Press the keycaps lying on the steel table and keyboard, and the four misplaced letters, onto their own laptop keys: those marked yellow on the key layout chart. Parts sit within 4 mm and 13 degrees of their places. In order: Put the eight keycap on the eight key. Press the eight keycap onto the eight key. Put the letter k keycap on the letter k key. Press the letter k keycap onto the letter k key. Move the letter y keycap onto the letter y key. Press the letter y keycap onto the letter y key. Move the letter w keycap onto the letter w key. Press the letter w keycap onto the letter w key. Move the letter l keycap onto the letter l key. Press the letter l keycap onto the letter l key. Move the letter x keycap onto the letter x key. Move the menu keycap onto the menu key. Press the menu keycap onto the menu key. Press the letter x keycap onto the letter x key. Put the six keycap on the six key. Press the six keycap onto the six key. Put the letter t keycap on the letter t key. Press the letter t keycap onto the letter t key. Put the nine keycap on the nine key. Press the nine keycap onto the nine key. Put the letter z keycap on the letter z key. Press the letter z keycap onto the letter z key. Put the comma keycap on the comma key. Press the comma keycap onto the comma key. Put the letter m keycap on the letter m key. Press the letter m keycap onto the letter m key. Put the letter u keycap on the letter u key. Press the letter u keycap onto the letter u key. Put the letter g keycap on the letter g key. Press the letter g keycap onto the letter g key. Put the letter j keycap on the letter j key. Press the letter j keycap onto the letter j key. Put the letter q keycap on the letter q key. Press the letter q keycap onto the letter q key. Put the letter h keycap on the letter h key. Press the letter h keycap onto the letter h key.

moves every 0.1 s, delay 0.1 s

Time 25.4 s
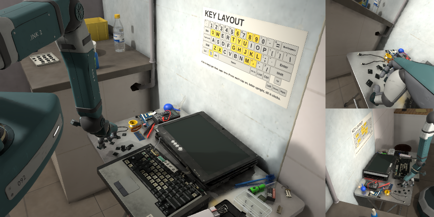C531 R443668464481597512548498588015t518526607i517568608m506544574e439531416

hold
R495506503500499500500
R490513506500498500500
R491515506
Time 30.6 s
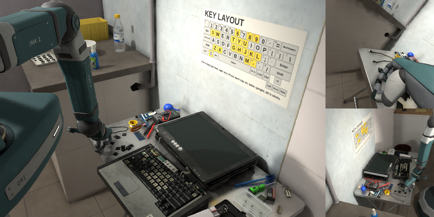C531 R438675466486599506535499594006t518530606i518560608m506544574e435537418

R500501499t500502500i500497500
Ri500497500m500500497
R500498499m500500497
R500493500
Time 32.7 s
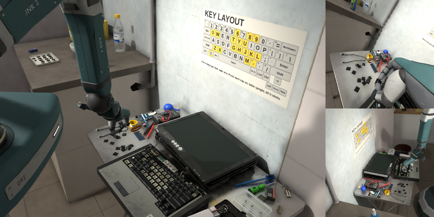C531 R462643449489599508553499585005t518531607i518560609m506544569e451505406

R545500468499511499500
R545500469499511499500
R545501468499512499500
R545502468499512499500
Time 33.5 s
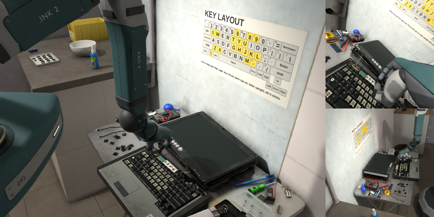C531 R498647423494599509578499563005t518531607i518560609m506544569e476508391

R513546490500503499500
R506529493
R502509497
R501500499500500500500
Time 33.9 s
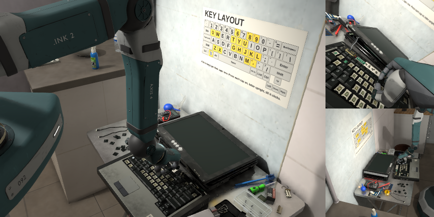C531 R504664419495599509581499559005t518531607i518560609m506544569e482525391

hold
hold
hold
hold
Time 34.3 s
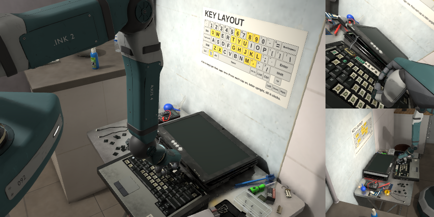C531 R504664418495599509581499559005t518531607i518560609m506544569e483525391

R500503500499499499500
R501506500499498499500
R501506500
R501505500
R500503500
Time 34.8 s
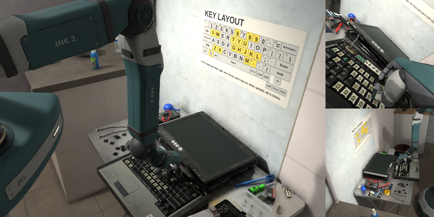C531 R504666418496600508580499560005t518531607i518560609m506544569e483527391

hold
hold
Rt499501499
Rt500500499i500499500
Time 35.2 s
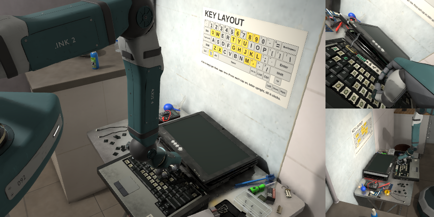C531 R504667419496600508580499560005t518531607i518560609m506544569e483527391

Rt500499500i500501500
Rt500496501i499503500
Rt500494501i499506500
Ri499508499m500500502
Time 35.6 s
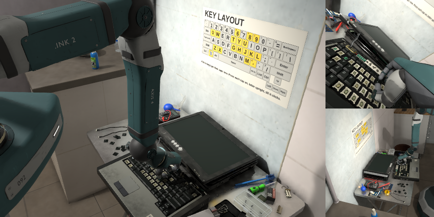C531 R504667418496600508580499560007t517530607i518561609m506544569e483527391

Rt500498499m500500504
Ri500503499m500500504
Rm500500503
Rm500500502
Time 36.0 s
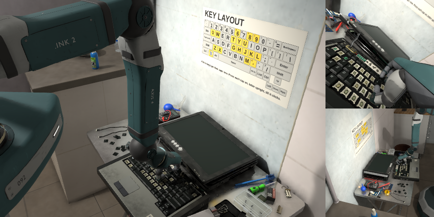C531 R504667419496600508580499560015t517526607i517568608m506543572e483527391

R500499500
R500497500
R499495499499500501500
R496496495497501503500
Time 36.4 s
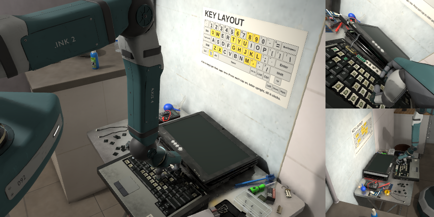C531 R504666418496600508580499560015t517526606i517568608m506543574e483527391

R493497492496501505500
R495499494497501504500
R498500497
hold
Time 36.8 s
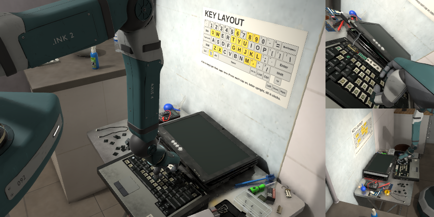C531 R502665416490599504580506559015t517526606i517568608m506543574e483524391

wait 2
R497503499
R494505498
R496505498
R499503499
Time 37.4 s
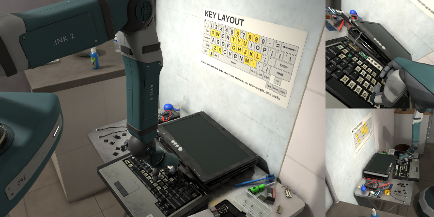C531 R501667415490599504580506559015t517526606i517568608m506543574e483525391

hold
R500501500
hold
R499501500
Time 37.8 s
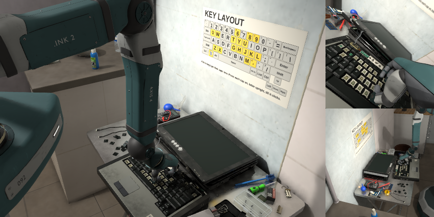C531 R500667415490599504580506559015t517526606i517568607m506543574e483526391

hold
R500501500
hold
hold
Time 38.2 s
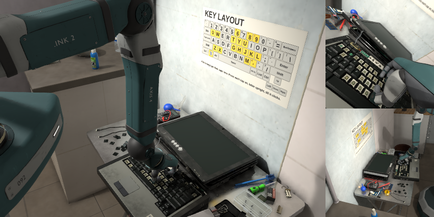C531 R500668415490599504580506559015t517526606i517568607m506543574e483526391

R499499499
R500496499i499500501
R502494501
R504494502
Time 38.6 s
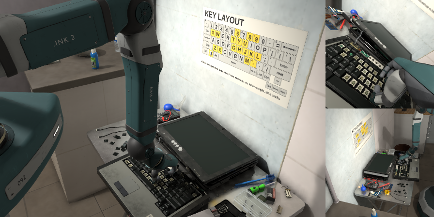C531 R500667415490599504580506559015t517526606i517568608m506543574e483525391

R503496501
Ri500500499
hold
hold
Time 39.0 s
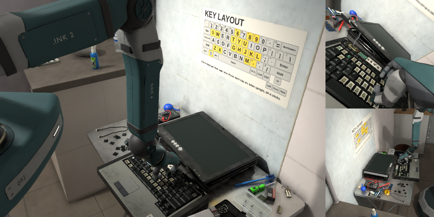C531 R501665415490599503580506559015t517526606i517568607m506543574e483524391

hold
R487494514501496500500
R473489527502492500500
R467492533502491500500
R466498534502491500500
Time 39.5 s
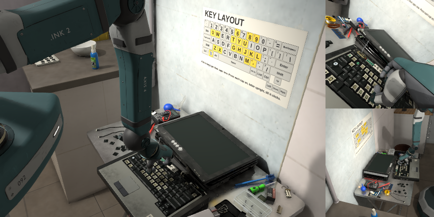C531 R494662423490599504576505565015t517526606i517568607m506543574e478521395

R465500535503491501500
R464500536503491501500
R464500536502491501500
R464500535502491501500
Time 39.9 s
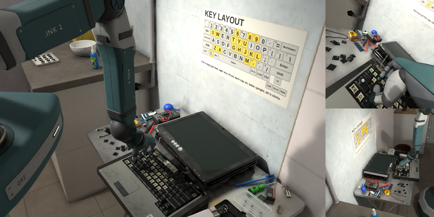C531 R479662438489599506566503575015t517526606i517568607m506543574e467522404

R464499535503491501500
R464499534503492501500
R464499535503492501500
R465500535502493501500
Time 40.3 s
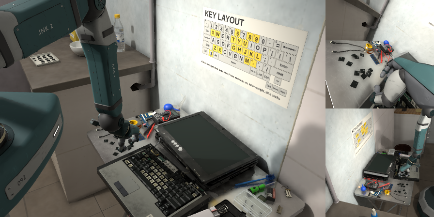C531 R466662452487599508557501582015t517526606i517568607m506543574e455523410

R465500534502493502500
R464502534502493502500
R466509533502494501500
R470515529502495501500
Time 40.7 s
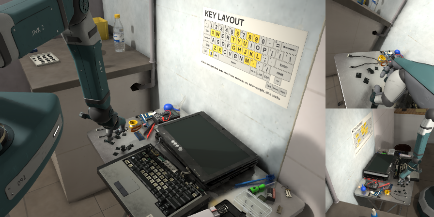C531 R449663469484598509546500589015t517526606i517568607m506543574e444526415

R481511517502497501500
R493504505
R499500500
hold
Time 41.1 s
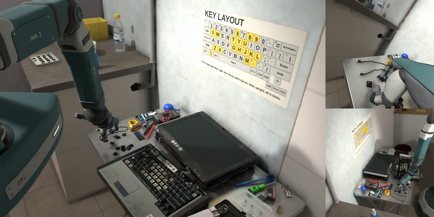C531 R443667475483598510543498590015t517526606i517568607m506543574e438532417

hold
hold
hold
R495507501500499500500
R491514503500498500500
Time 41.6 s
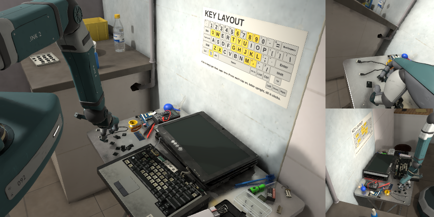C531 R443667475483598510543498590015t517526606i517568607m506543574e438532417

R491516504500498500500
R493514503
R496511501
R499508500
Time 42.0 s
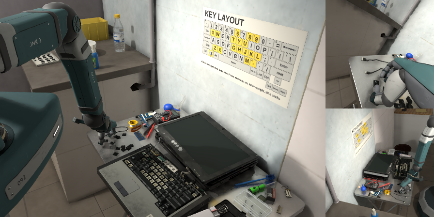C531 R439673477482598509541499591015t517526606i517568607m506543574e436539417

hold
hold
hold
Rt500505500i501495500
hold
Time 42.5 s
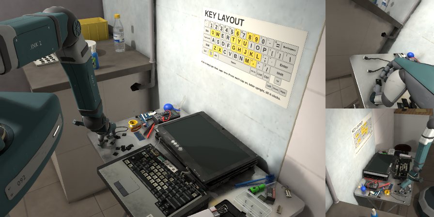C531 R439675477482598510541499591015t518526606i517568607m506543574e436541418

hold
Rt500502501i500495501
Rt500501501
Rt499497501i500495500
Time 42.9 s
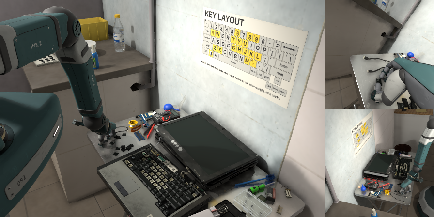C531 R439675477482598510541498591007t518531606i518562608m506543574e436541418

R500502500t499499500i500499499
Rt500501499i501498498m500500497
hold
Rt500503500i500497499m500500497
Rt500502500m500500497
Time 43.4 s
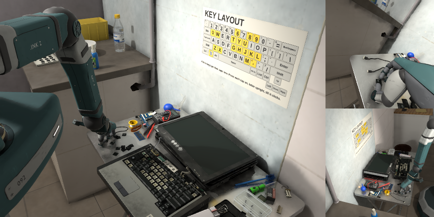C531 R439675477482598510541498591007t518530605i518561608m506544572e436541418

Rm500500497
Rm500500497
hold
R501502500501503502500i501496498m500501498
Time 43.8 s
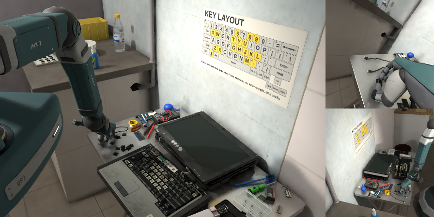C531 R439675477482598510541498591006t518531606i518562608m506544568e436541418

R501502499503507505500
R501502499504508506500
hold
hold
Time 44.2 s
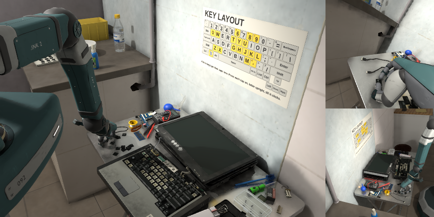C531 R439675477478596515548498588007t517532605i518562608m506544567e436542417

hold
Ri500497498
Rt500497501i500500499m500499503
Rt500495502i499504499m500499507
Rt500494502i499506500m500499507
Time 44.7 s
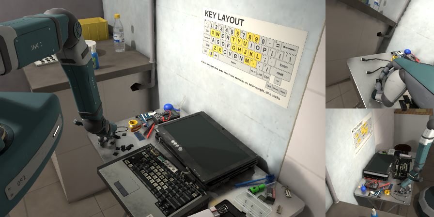C531 R439675477477596516548497587007t517532605i518562608m506544567e436542417

hold
Rt500495501
Rt499495501
hold
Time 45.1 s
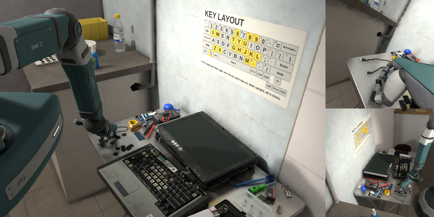C531 R439675477477596515549497587012t518528606i517568608m506543574e436542417

Rt499496502
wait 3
Rt500502501i501495500
R501502499t500503501
Ri501495500
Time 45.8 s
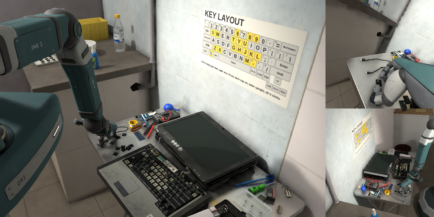C531 R439675477477596515549498587014t517526606i517567608m506543574e436542417

Rt500503501i501495500
Rt499503500i500495500
Rt499499501i500495500
Rt499497500i500495500
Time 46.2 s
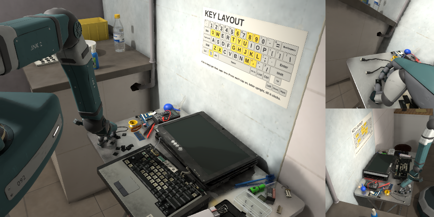C531 R439675477477596515549498587008t518529606i518560608m506543574e436542417

Rt499501500i500498499
Rt500503499i501498498m500500497
hold
Rt500502500m500500498
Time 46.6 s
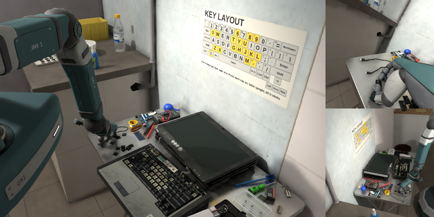C531 R439675477477596515549498587008t518529606i518559608m507543573e436542417

Rt500499500i500498500m500500501
Rt499497501i499500500m500500503
Rt499495500i499502500
Rt499494500i499505500
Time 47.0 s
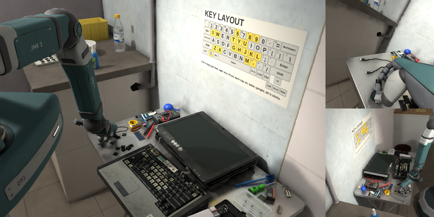C531 R439675477477596516549497587008t518529606i518560608m507543573e436542417

Rt499494501
hold
Rt499496501i499503500
hold
